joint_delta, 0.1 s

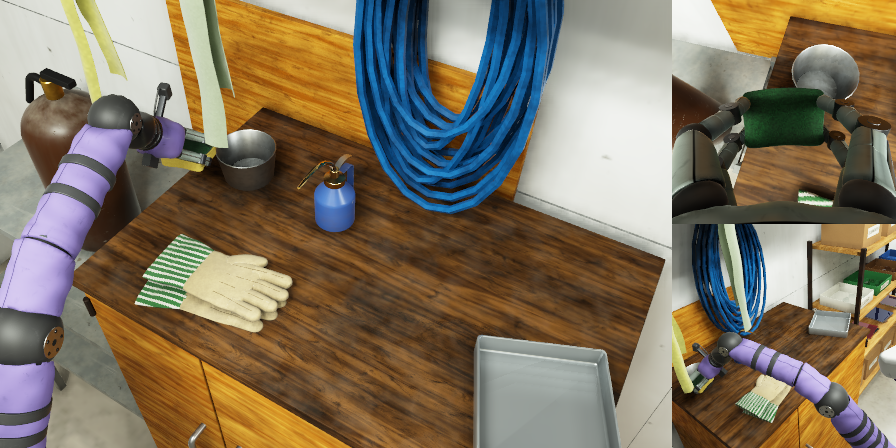R joints -15 34 2 41 -2 63 91, 748 199 1350, 64 18 -74, 28 -96 0, 71, tips 18 -44 147, 18 43 147, -18 43 147, -18 -44 146. Torso joints 581. Camera 100 -536 2119, 59 36 -72, 52 -85 -1

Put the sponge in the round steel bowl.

R507506499502503472497501t500500500i500500500m500493500r500507499
